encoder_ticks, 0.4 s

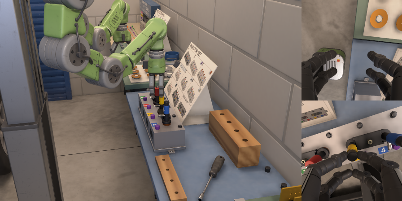R joints -45 -12 56 67 123 143 -86, 368 90 179, 0 0 -100, -27 -96 0, 12, tips 18 -13 147, 18 16 146, -18 7 144, -18 -6 144. L joints 60 -16 62 66 120 148 -115, 280 543 198, 0 0 -100, 100 9 0, 55, tips 18 36 147, 18 -36 146, -18 -36 147, -18 37 146. Torso joints 831. Base. Camera 131 -1096 682, 16 90 -41, 98 -18 -2
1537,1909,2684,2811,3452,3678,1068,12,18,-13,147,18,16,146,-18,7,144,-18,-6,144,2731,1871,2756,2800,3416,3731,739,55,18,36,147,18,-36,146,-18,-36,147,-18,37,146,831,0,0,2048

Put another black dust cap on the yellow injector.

1537,1910,2681,2811,3454,3677,1069,18,18,-16,147,18,19,147,-18,10,144,-18,-10,144,2732,1870,2757,2800,3415,3731,738,55,18,36,146,18,-36,146,-18,-36,147,-18,36,147,831,0,0,2048
